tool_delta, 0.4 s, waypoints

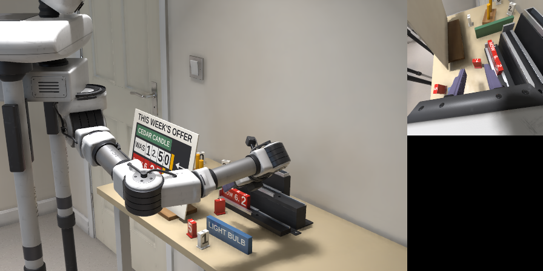R 84 635 1483, -44 63 64, 83 0 56, 42. Base. Camera 753, 0 31 95, 100 0 0

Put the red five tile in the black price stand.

R444353499492501507500 B500500500
